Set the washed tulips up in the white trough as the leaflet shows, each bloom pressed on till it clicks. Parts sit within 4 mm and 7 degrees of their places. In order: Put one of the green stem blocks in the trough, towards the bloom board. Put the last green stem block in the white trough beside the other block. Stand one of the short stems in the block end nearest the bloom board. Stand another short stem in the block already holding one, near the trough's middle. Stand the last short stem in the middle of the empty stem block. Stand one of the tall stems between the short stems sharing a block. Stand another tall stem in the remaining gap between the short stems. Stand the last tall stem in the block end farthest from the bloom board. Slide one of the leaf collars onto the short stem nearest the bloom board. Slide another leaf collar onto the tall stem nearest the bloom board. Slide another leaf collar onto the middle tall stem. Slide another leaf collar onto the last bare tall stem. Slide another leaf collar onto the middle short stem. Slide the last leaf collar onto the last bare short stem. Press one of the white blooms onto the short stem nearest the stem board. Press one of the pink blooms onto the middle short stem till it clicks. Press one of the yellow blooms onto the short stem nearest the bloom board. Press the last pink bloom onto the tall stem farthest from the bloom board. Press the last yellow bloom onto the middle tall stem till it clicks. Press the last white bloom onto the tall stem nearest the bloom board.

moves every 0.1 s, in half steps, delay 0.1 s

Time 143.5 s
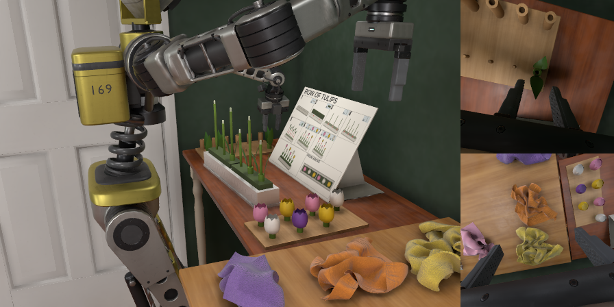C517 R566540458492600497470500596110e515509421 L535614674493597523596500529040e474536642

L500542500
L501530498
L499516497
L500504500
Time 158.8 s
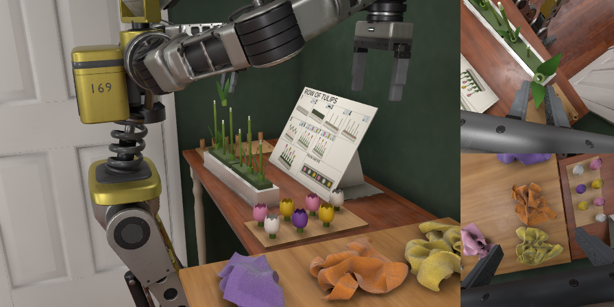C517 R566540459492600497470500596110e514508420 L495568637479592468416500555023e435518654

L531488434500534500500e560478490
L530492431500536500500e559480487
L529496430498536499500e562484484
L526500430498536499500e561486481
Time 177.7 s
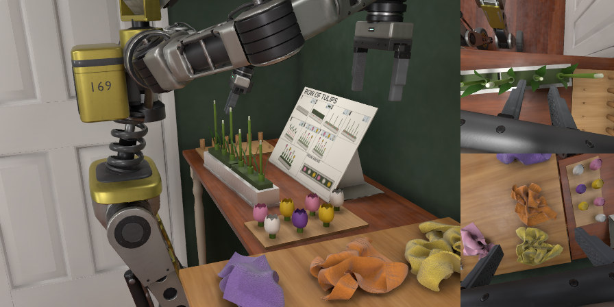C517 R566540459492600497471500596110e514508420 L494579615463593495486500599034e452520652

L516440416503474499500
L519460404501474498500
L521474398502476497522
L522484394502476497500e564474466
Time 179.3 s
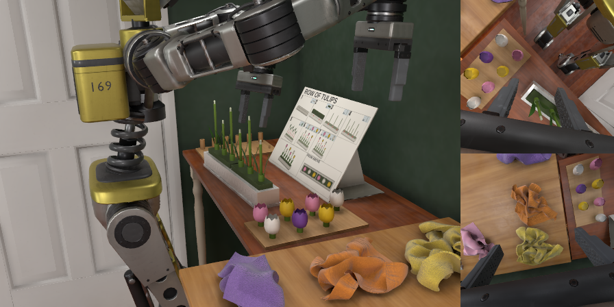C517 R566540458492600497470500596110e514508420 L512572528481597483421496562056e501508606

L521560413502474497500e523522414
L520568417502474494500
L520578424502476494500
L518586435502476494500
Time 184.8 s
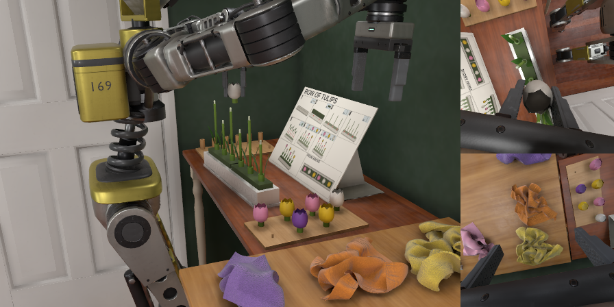C517 R566540458492600497470500596110e514508420 L500561577499598482401501514038e467518646

L475518607e388512533
L475522604
L474532601
L477540598502498501500
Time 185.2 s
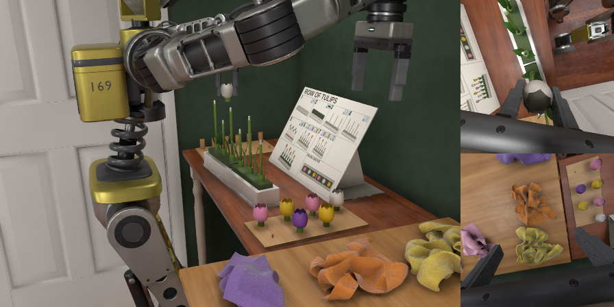C517 R566540458492600497470500596110e514508420 L494565601498598481401501513038e442521654

L479550587
L482558572
L490554546
L494542523
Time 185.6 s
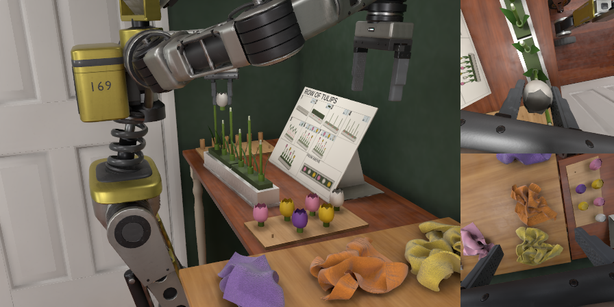C517 R566540459492600497470500596110e514508420 L490576618498598482401500512038e425524654

L499524509
hold
hold
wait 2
L502502487
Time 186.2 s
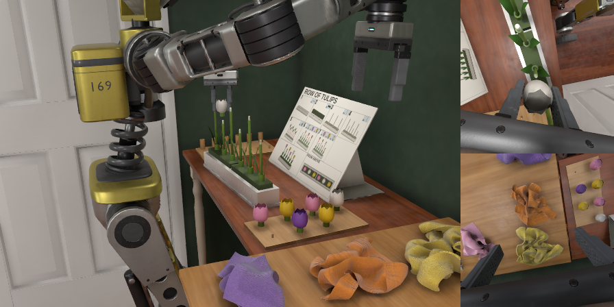C517 R566540458492600497471500596110e514508420 L490581620498598482401500512038e423525654

L501504477
L502510482
L502514489
L501514496
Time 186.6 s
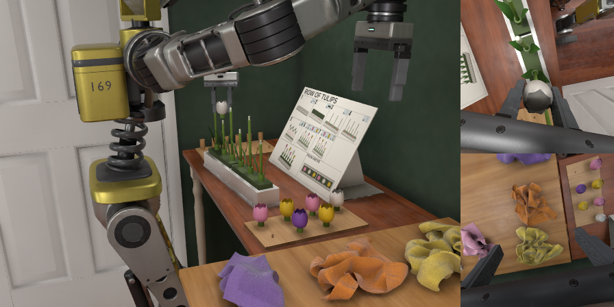C517 R566540458492600497470500596110e514508420 L490582617498598482401500512038e425525654

L501512498
L500508500
hold
hold
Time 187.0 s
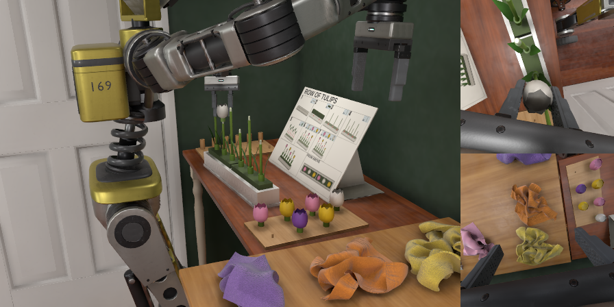C517 R566540458492600497470500596110e514508420 L490584616498598482401500512038e425526654

hold
L500508500
L500516500
L500518500
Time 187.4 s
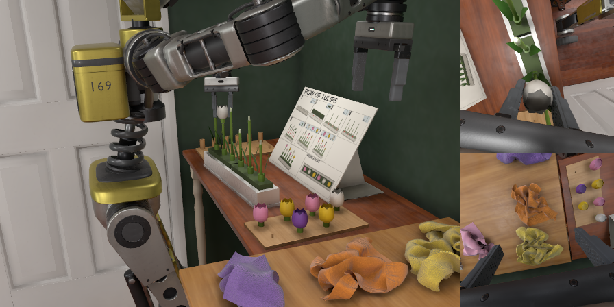C517 R566540458492600497470500596110e514508420 L490586616498598482401500512038e425526654

L500516500
L497518501
hold
hold
hold
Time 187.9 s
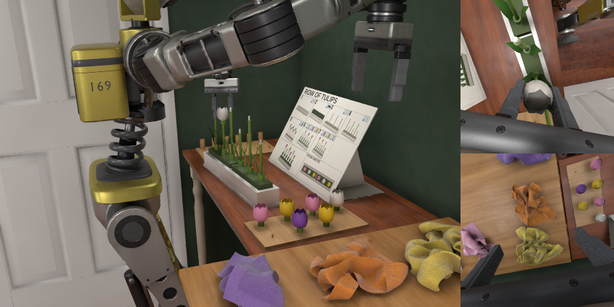C517 R566540458492600497470500596110e514508420 L490586616498598482401501512038e425526654

L500508500
L500500500500500500514
L498500499
hold
hold
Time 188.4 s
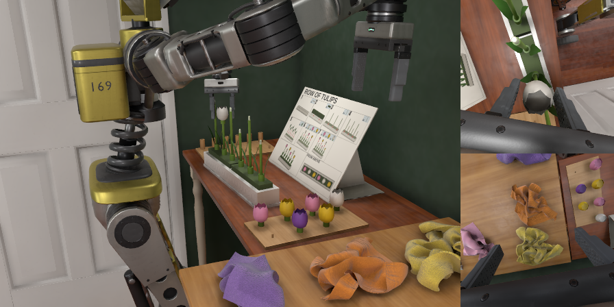C517 R566540459492600497470500596110e514508420 L490586616498598482401501512052e425526654

hold
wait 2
L502480501
L502458501
L501438498500498500500
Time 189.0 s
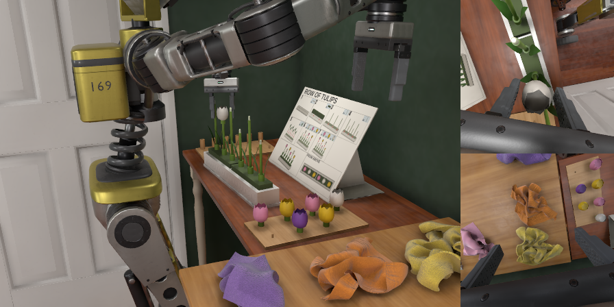C517 R566540459492600497470500596110e514508420 L490585616498598482401501512052e425526654

L507430493502494501500
L526442472502488501500
Re498500499 L545464448503482502500e575488503
L552484427503480502500e597488496
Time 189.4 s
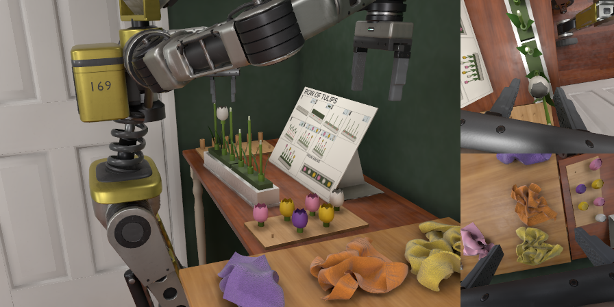C517 R566540459492600497470500596110e514508420 L493571613499599483400500507052e429524655

L553496412503478502504e603492491
L547506406503478502500e608494480
L542510403504478501500
L538514402503478499500
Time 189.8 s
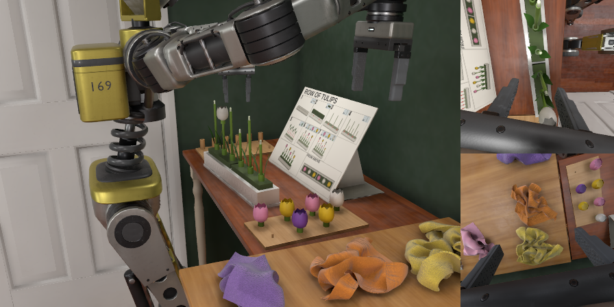C517 R566540458492600497470500596110e514508420 L504569595500599486400498491056e452522652

L533518402503476499500
L529520401503476502500
L526522402503478502500
L523526402503478499500
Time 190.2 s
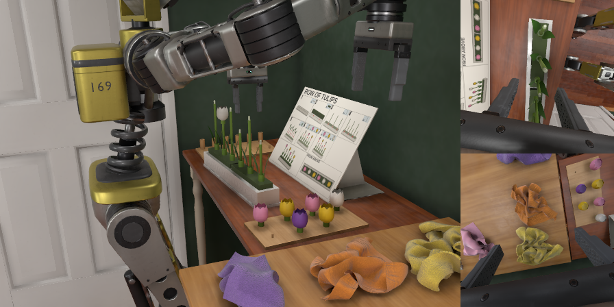C517 R566540459492600497470500596110e514508420 L511573573501599490403498474056e475522642

L522528401503476499500
L517532400502476501500
L513536403502478501500e561510414
L511540406504478501500
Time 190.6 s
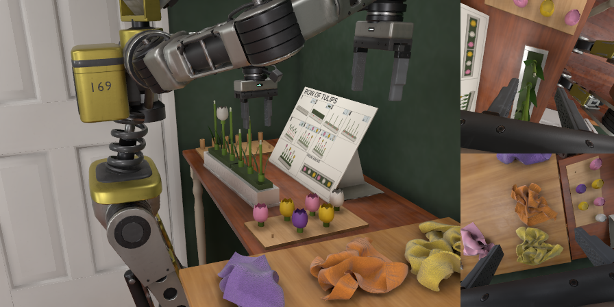C517 R566540458492600497470500596110e514508420 L516579551501600492410498457056e493525624

L508546406504478501500
L503552410502478501500
L500558415502478501500
L495566422503476499500
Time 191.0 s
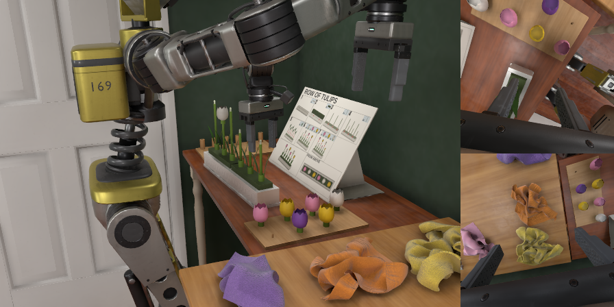C517 R566540458492600497470500596110e514508420 L518590530501600496418498443056e503529603

L492574429504476501500
L490582444503478499500
L488584460502482501500
L493568478502486501500
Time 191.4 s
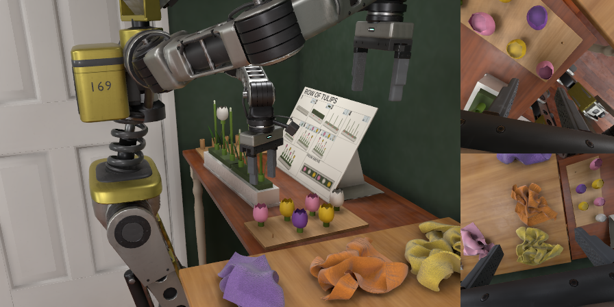C517 R566540458492600497470500596110e514508420 L516606515501600499430500429056e506538586

L496546492500490500500
L498522499500494500500
hold
hold
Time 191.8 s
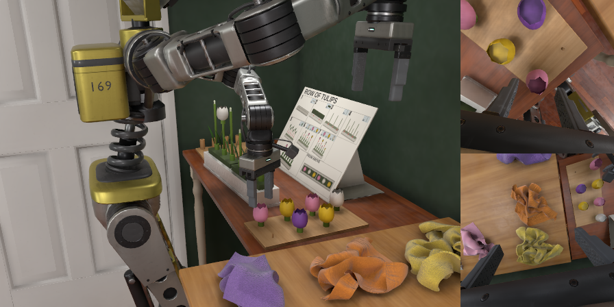C517 R566540458492600497470500596110e514508420 L515617512500600500436500423056e504545581

L500500500
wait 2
L500512500
L500528500
L500540500
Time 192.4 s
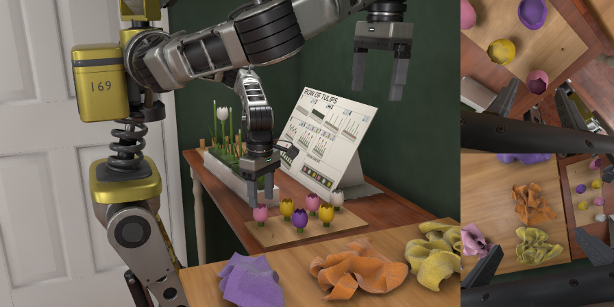C517 R566540458492600497470500596110e514508420 L515618512500600500436500423056e504545581

L500546500
L500540500
L500530500
L499516502
